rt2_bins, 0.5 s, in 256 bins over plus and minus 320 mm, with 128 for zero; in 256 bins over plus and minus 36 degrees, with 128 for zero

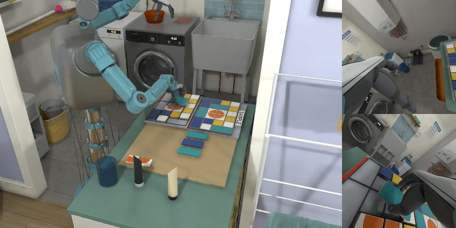R 492 -218 69, 14 3 -99, 87 48 14, 49, tips 15 15 124, 21 78 125, 4 78 125. L 538 62 497, 0 0 -100, -100 0 0, 96, tips 15 12 123, 21 -106 124, 4 -106 125. Base. Camera -360 -1849 1084, 38 77 -52, 89 -45 -1

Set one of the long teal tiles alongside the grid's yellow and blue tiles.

0 135 143 127 128 126 180 166 128 128 128 128 128 128 128 128 128 128 128 128 128 128 128 0 128 128 128 128 128 128 128 128 128 128 128 128
